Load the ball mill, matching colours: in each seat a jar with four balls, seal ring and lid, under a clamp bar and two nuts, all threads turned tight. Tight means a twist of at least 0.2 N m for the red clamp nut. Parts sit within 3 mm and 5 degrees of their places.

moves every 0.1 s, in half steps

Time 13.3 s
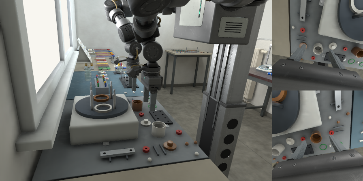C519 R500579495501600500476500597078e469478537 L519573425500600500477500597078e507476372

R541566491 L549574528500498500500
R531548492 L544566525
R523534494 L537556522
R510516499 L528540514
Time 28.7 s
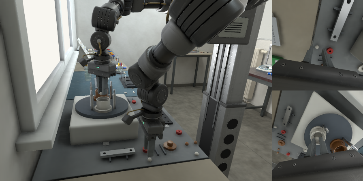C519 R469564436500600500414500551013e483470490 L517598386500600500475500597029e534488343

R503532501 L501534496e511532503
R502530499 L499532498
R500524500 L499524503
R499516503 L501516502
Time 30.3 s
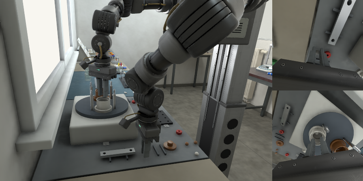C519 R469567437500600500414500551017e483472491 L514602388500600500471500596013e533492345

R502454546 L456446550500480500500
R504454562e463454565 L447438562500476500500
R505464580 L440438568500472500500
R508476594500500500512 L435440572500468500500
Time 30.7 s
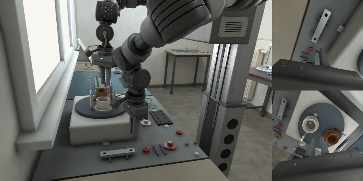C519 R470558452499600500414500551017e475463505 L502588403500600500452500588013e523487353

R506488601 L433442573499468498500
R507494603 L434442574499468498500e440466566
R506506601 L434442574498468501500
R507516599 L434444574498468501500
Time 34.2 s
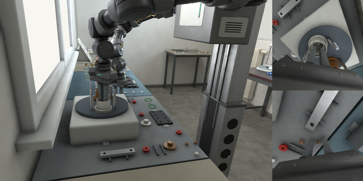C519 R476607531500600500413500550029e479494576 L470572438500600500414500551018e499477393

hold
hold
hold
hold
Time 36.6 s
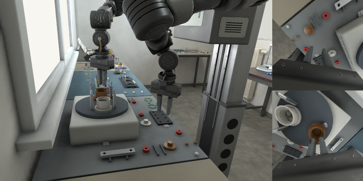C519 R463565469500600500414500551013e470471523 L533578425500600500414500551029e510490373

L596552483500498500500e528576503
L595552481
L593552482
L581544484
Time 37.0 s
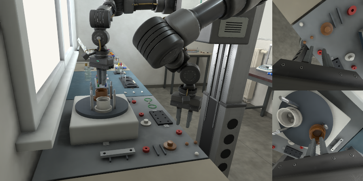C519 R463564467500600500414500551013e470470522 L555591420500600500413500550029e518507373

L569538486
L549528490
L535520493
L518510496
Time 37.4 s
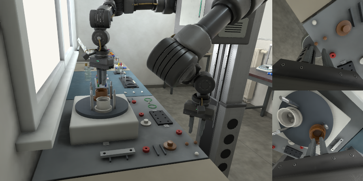C519 R463564467500600500414500551013e470470522 L566597418500600500413500550029e527517370

hold
hold
L500500500
hold
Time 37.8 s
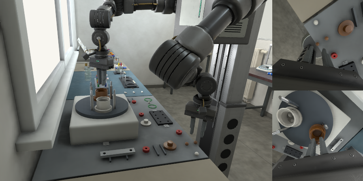C519 R463564467500600500414500551013e470470522 L567598417500600500413500550029e527517370

hold
hold
R502512499 L502512499
R502526499 L503526497e548516459
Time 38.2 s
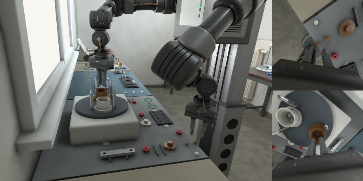C519 R463566467500600500414500551013e470471522 L568600417500600500413500550029e529518368

R502532499 L503532495e565522449
R499528498 L501530496e558518458
R500524500 L501526497
R501518502 L500518500
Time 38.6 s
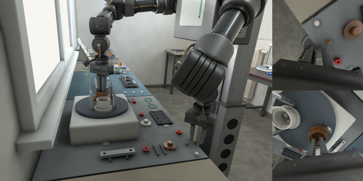C519 R463572467500600500414500551013e471475521 L568606416500600500413500550029e540522360

hold
hold
hold
R500500500502502499510 L500500500500500500480
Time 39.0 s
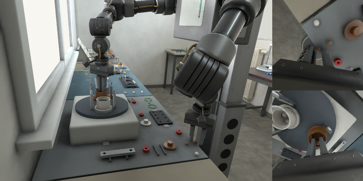C519 R463572467500600500414500551013e471476521 L568607417500600500413500550029e541522359

R500500500502502499504
R500500500500500500500
hold
R500496500 L499498503
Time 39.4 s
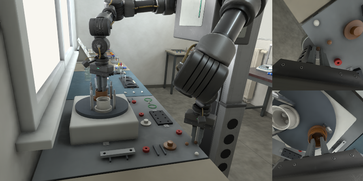C519 R463572467500600500414500551017e471476521 L568607417500600500413500550013e541522359

R500486500 L493490504
R500470500 L485482507500500500495
R501456502 L471474514
R503446508500502500500e493454511 L454468519
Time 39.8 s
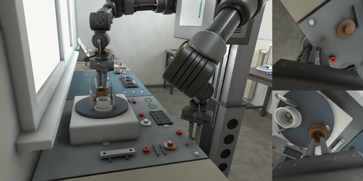C519 R463565467500600500414500551017e470472522 L563602419500600500413500550013e535520363

R506442519500508500500e492440520 L435462528
R513448532500512500512e491444530 L423460534e416444553
R521468544500518500500 L412460540e421436549
R527494556499522498500 L409464543e434438543
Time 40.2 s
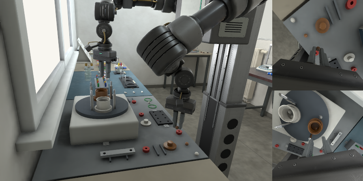C519 R466557474499600500420500560029e469462528 L547594426500600500413500550013e519510374

R531522568501526497500 L405466544e434426543
R533542575502530499500 L404466542e444424540
R534554577500532500500 L404466542e458436531
R535560575500530500500 L404466542
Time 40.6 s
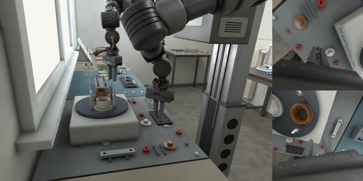C519 R472564488500600500433500574029e468468542 L529588434500600500413500550013e508495382

R535562573500530500500 L404466542
R535564573500530500500 L406466542
R534564571500528500500 L406468542
R531566570500528500500 L406468542500502500500
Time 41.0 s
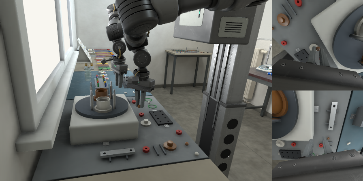C519 R481579505500600500453500588029e470479556 L506580445500600500413500550013e502486389

R531570570500528500500 L402466543
R530568566500526500500 L406466542
R527560556500522500500e523538549 L406466542501500502500e483462550
R522552547500518500500 L404466542
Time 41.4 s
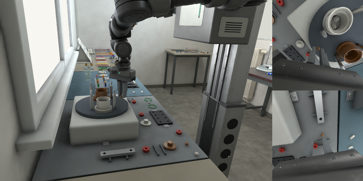C519 R487593518500600500470500595029e475490568 L486572454500600500414500551013e498479399

R515538533500514500500 L406468542
R513528525500510500500 L406470542
R506514513 L417472536
L434478528
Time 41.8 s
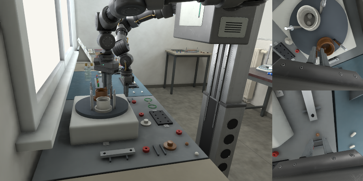C519 R489598523500600500475500597029e478494573 L468566463500600500414500551013e496473413

L447484519
L462488513
L481494506
L495498504
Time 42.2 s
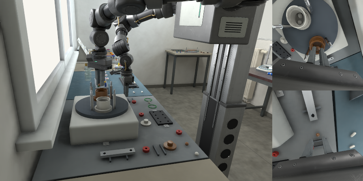C519 R489598523500600500475500597029e478494573 L461564465500600500414500551013e496472422

hold
hold
hold
R494500500 L500512500
R487502498 L503526501
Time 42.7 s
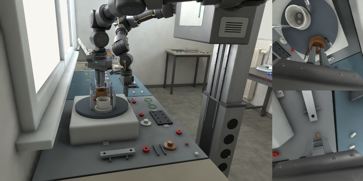C519 R489598523500600500475500597029e478494573 L461565465500600500414500551013e496472422

R485512499 L503532501
R487524498 L500530500
R491532499 L499524498
R497532499 L500516500
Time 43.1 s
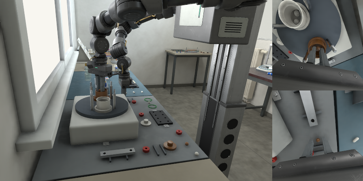C519 R486604522500600500475500597029e479496572 L461572465500600500414500551013e497477423

R502526499 L502508499
R500516500
R500508500
hold
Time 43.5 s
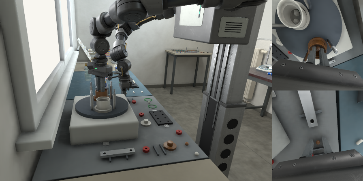C519 R486607522500600500475500597029e480499571 L461573465500600500414500551013e497477423

hold
R500498500500502500480 L500498500500500500510
L500500500500500500504
R500500500500500500500 L500500500
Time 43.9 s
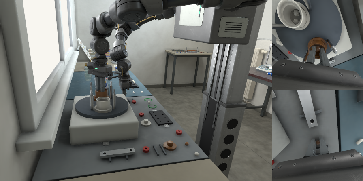C519 R486607522500600500476500597014e480499571 L461573465500600500414500551022e497477424

hold
hold
R500500500500500500495
R500498500 L500496500
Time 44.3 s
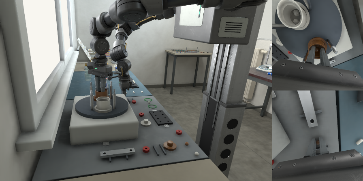C519 R486607522500600500476500597013e480499571 L461573465500600500414500551017e497477424

R498488494500502500500 L500484500
R496476487500504500500 L504472499500502500500
R492460477500510500500 L514468491500504500500
R489450466500514500500 L527470480500506500500
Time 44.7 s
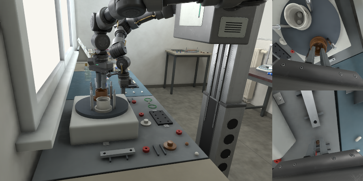C519 R484601519500600500481500598013e478497570 L463567465500600500415500552017e497474421

R482436451500518500500e475462462 L542474469500508500500
R478428440502522499500e471456451 L559484462499512498500e501478434
R473428431502526499500e474458439 L572500451499516498500
R473434425500528500500e477460436 L583518445502518499512
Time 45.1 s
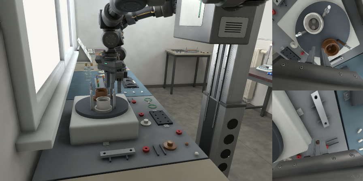C519 R480588508500600500495500600013e473488561 L474565457500600499419500559017e496470407

R470440421500532500500e481466430 L591528443502520499500
R469442420500532500500 L591530443499520498500
R468448416500532500500 L589530443499520498500
R467452414500534500500e490456413 L591532443499520498500
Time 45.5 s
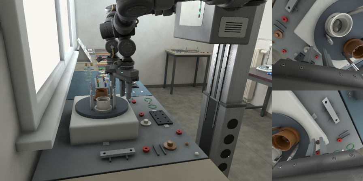C519 R473575491500600500518500598013e469481546 L492571445500600500429500570029e499474391

R467458412500534500500e495454413 L589532443500518500500
R467458412500534500500 L589532443500518500500
R472466421500530500500e506474429 L589532443499520498500
R477474436501526502500e508470434 L589532443499520498500
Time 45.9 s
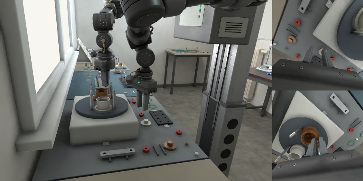C519 R466566471500600500544500590013e469474528 L513578431500600500441500581029e505481379

R482484453501520502500e508478449 L587532444500520500500
R487490466498514501500e506488466 L589532443500518500500
R492494482e503494482 L589534445499518498500
Re501498496 L587534446499520498500
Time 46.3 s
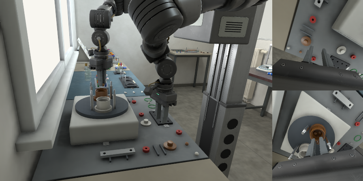C519 R463564465500600500551500586013e470470520 L532586419500600500453500588029e513489367

R501500502500500500500 L585532445500520500500e568552433
L589532443500518500500e589562424
L589534443500518500500e599554423
L587534444500518500500e606536425
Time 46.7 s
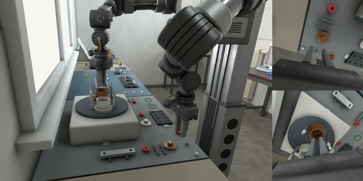C519 R463564465500600500551500586013e470470520 L550593406500600500465500594029e530500352

L576530450500516500500e604522432
L564524458500514500500
L546516472500512500500
L532510481500508500500
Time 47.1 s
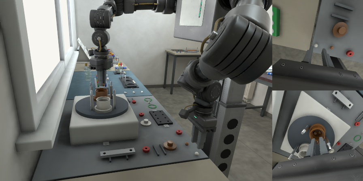C519 R463564465500600500551500586013e470471520 L563597398500600500475500597029e550504339

L516506491
L505502496
hold
R500500500
hold
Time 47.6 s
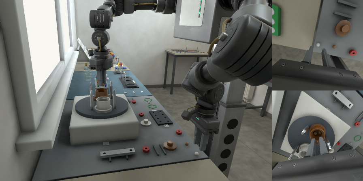C519 R463564465500600500551500586013e470471520 L564598397500600500475500597029e554504337

hold
R502512499 L501514502
R502524499 L501528502
R502532499 L500534500
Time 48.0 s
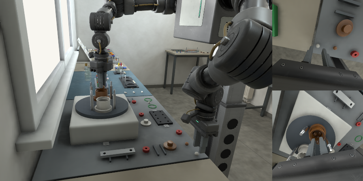C519 R463568465500600500551500586013e471472520 L564602397501600500475500597029e555505338

R500530500 L500532500
R500524500 L500524500
R500516500 L501516502
R498508501 L500508500
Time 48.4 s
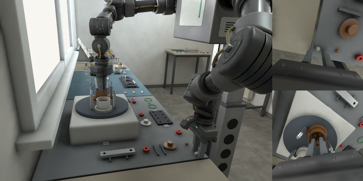C519 R463572465500600500551500586013e471476519 L564607397500600500475500597029e558508338

hold
hold
R502498499500500500510 L501500502500500500480
R502498499500500500504
R500500500
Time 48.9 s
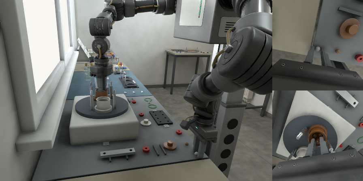C519 R463572465500600500551500586016e471476519 L564607398500600500475500597023e558508338

hold
hold
hold
R501496502 L498498501500502500495
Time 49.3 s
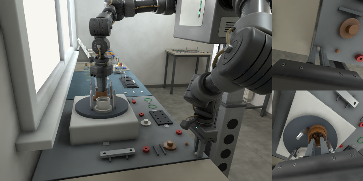C519 R463573465500600500551500586017e471476519 L564607397500600500475500597013e558508338

R501484502 L492488503
R500468500 L485478507500504500500
R500450500 L472468511500506500500
R504438505e492448507 L458458518500510500500
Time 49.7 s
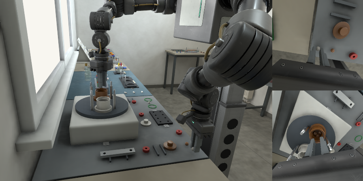C519 R463566465500600500551500586017e471472520 L561603399500600500478500598013e553506339

R513434513500504500500e492434515 L440448524500514500500
R525442523500508500512e493442523 L430444530500516500500e396456547
R539460536500510500500e494452532 L417442536500518500500e394446554
R552488548502512499500e493472536 L413444537497520499500
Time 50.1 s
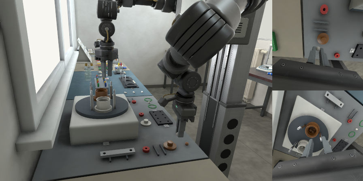C519 R469555469499600500555501583029e469460525 L546591405500600501489499599013e533498348

R561514558501516497500e493502542 L411446538497522499500
R571536561499520498500e492528547 L411448538500522500500
R574550564500520500500 L409446536500520500500
R571554563500518500500 L411446536500520500500
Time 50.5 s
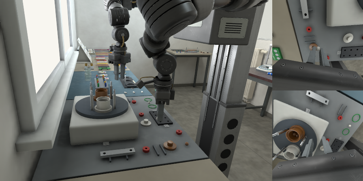C519 R484562484499600500567500574029e468464534 L525578414500600500507500600013e518486358

R571558563499518498500 L411446538500522500500
R571562563499518498500 L411448538500522500500
R571564561502518499500 L409448538501520502500
R569562562502518499500 L411448538501520502500
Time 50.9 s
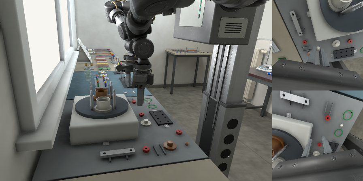C519 R499575497500600500576500565029e469477541 L506567422500600500522500598013e510474366

R568560560500518500500 L413448535500520500500
R571562561500518500500 L411448536500522500500e470436550
R569562562500518500500 L411456538500522500500e470434556
R566562560500518500500 L409466538501520502500e474448561
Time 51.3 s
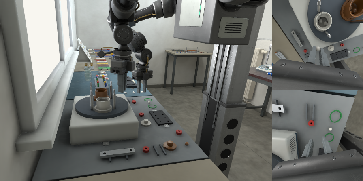C519 R512587508500600500583500555029e472493547 L490558429500600500536500593013e504462377

R560554554500516500500 L413488537501520502500e477480558
R548544543500512500500 L422508532501518502500
R535532530500510500500 L436526523500514500500
R526522521500506500500 L449532519500512500500
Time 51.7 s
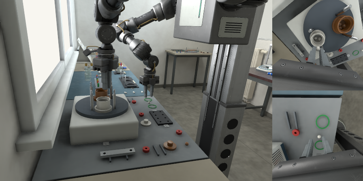C519 R524597518500600500589500546029e478505554 L472559437501600500548500588013e499461389

R512512511 L468534513501508502500
R504504505500502500500 L482532508501504502500
L492520503
R501498497 L498506501
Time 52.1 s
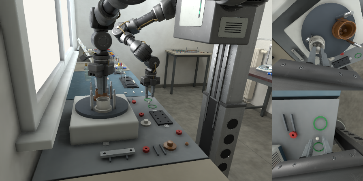C519 R525598519500600500589500545029e479507556 L468565438500600500551500586013e498465394

hold
L502500499
hold
hold
R497514499 L500512500
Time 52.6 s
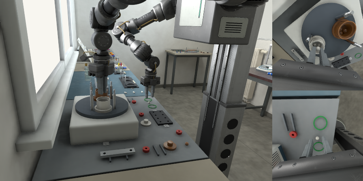C519 R525598519500600500589500545029e479507556 L468565438500600500551500586013e498466394

R496526495 L499524498
R499532496 L499530498
R500532500 L500528500
R501526502 L500524500
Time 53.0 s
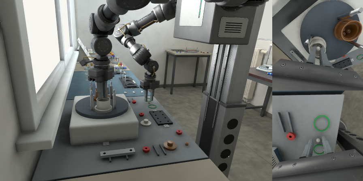C519 R524604518500600500589500545029e482510558 L468570438500600500551500586013e498470395

R500516500 L502516499
R500508500 L500508500
hold
hold
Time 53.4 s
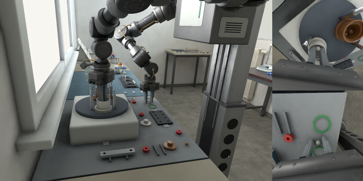C519 R524607518500600500589500545029e483512559 L468573438500600500551500586013e498471395

R500498500500500500480 L502498499500502500510
L502498499500500500504
L500500500500500500500
hold
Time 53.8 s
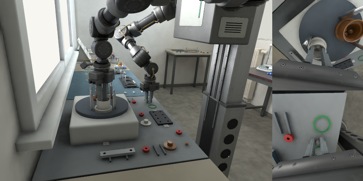C519 R524607518500600500589500545014e483512559 L468572438500600500551500586023e498471395

hold
hold
R499498498500498500495 L500496500
R496490493 L500484500
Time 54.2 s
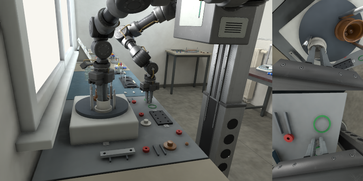C519 R524606518500600500589500545013e483512559 L468572438500600500551500586017e498471395

R491480486500498500500 L502470499
R483468474502494499500 L504456499
R476458459502492499500 L509446497
R467450444500490500500 L521444493
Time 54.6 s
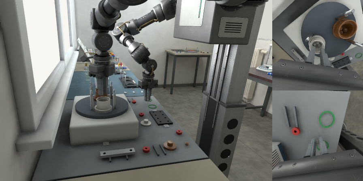C519 R521600513500600500587500549013e479507552 L469564438500600500551500586017e498465393

R459446433500488500500 L534452489500500500512
R452446425500486500500 L552470485
R448448420500484500500 L567494480
R447448416500484500500 L580518476e515508457
